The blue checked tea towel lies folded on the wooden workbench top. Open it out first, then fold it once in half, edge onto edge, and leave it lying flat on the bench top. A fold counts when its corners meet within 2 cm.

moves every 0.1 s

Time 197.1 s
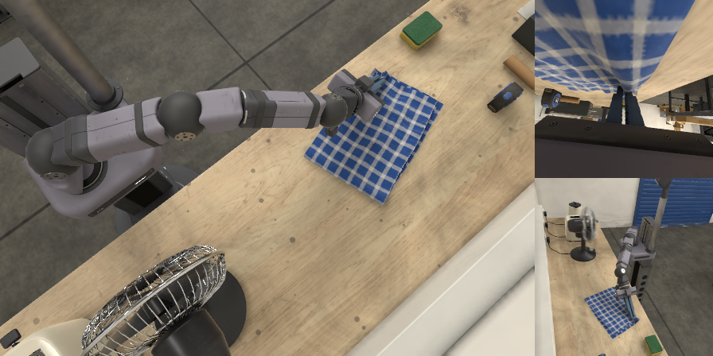C575 R571728375557560557429500571006e458665324

R500502499500500501500
hold
hold
hold
R500502500
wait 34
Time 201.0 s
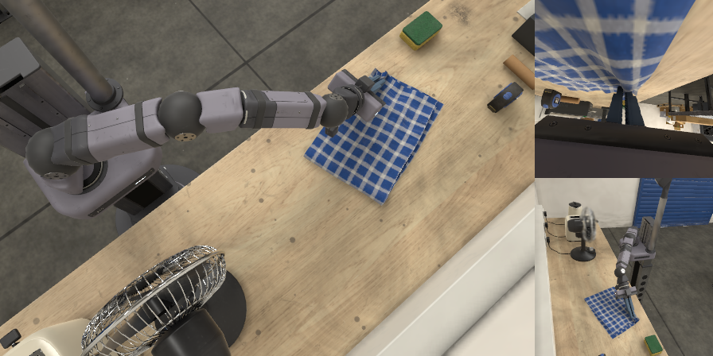C575 R571728375556560557429500571006e458666324

R499491498500500500500
R497482496500501499500
R495473492500502499500
R492471490500503499500
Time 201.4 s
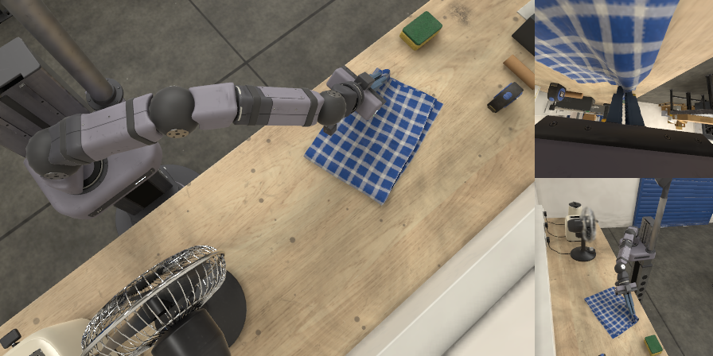C575 R570719373558559556431500572006e456659323

R493475490500503500500
R494482492500503500490
R497490495
hold
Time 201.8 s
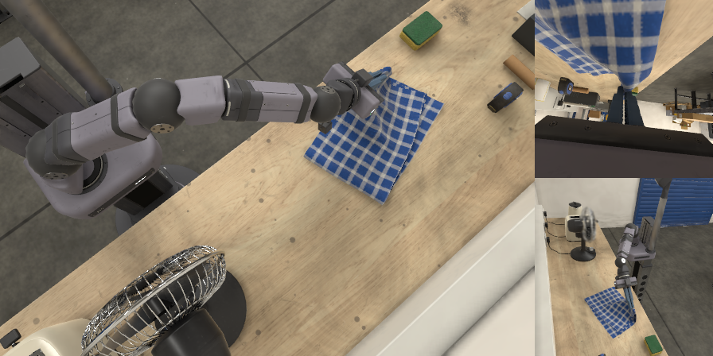C575 R567713370560559554433500575005e451650322

hold
hold
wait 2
R504508503500499500500
R508516506500498501500
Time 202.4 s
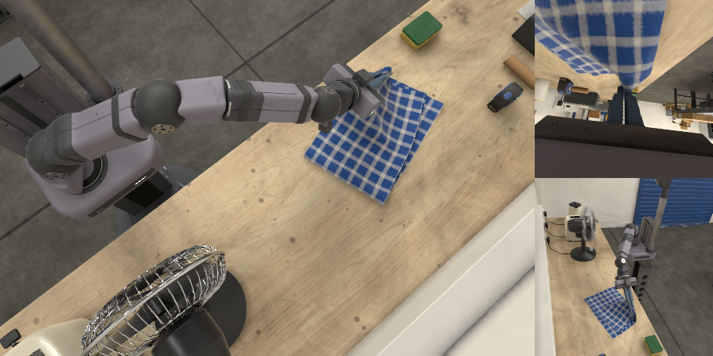C575 R568714370560559554433500574005e452652322

R511521508500497501500
R510520508500497500500
R506517507500498499500
R502514506
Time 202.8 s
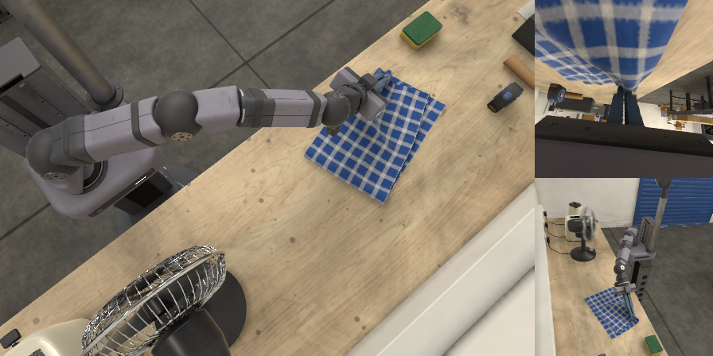C575 R572723373557560556430500571005e457663323

R499512505
R497511504
R498507502
hold
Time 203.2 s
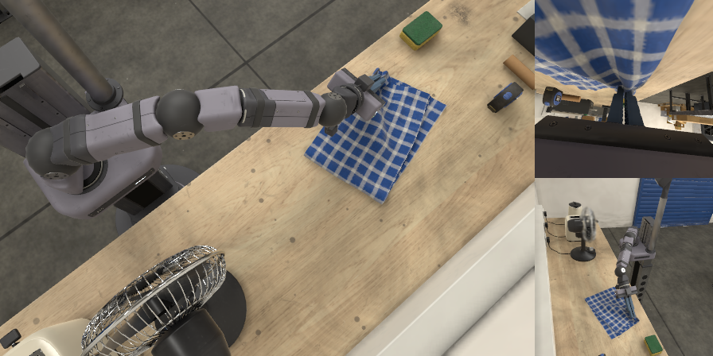C575 R571726375558559556430500571005e457664324

hold
hold
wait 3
R500501500500499501515
hold
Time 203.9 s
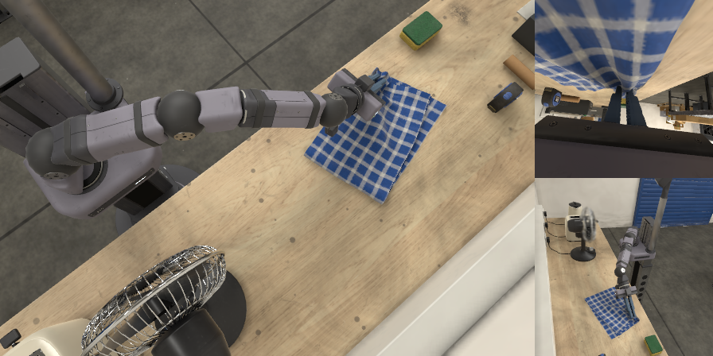C575 R571727375557560557429500571019e458665324

hold
hold
R500500500500500500514
hold
